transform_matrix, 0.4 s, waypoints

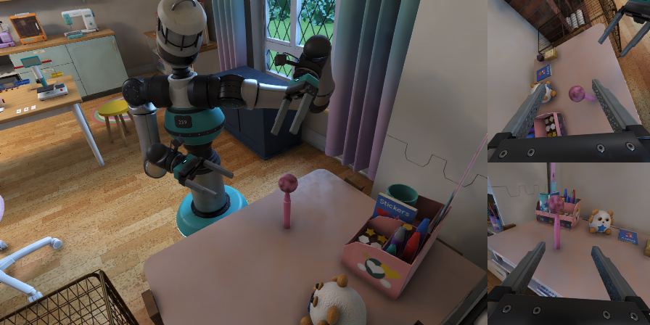R 330 208 140, 25 94 -22, 96 -26 -2, 80. L 284 382 299, 70 -30 -65, -67 -59 -46, 80. Camera 890 441 645, -78 -22 -59, -22 97 -8
right matrix: 0.078 0.965 0.251 0.330 0.206 -0.262 0.943 0.208 0.975 -0.022 -0.219 0.140; gripper: 0.080
left matrix: 0.245 -0.670 0.701 0.284 -0.755 -0.585 -0.297 0.382 0.609 -0.456 -0.649 0.299; gripper: 0.080

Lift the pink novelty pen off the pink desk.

right matrix: 0.037 0.982 0.187 0.320 0.253 -0.190 0.949 0.329 0.967 0.013 -0.255 0.134
left matrix: 0.132 -0.828 0.546 0.303 -0.943 -0.275 -0.189 0.359 0.306 -0.490 -0.816 0.314
